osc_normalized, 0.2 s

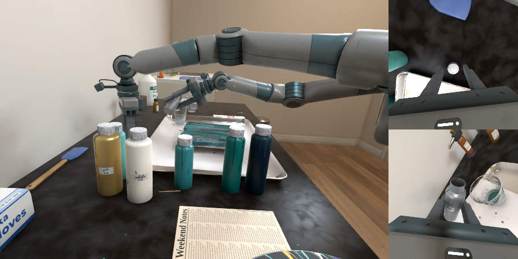R 865 243 118, 64 61 -47, -2 -60 -80, 45. L 720 520 33, 0 -1 -100, 95 -32 1, 63. Camera 36 850 325, 70 -65 -30, -67 -74 5

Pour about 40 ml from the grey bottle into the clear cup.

[0.021, -0.003, -0.011, 0.127, 0.127, -0.098, 0.42, -0.065, 0.000, 0.216, -0.001, -0.001, -0.079, 0.01]
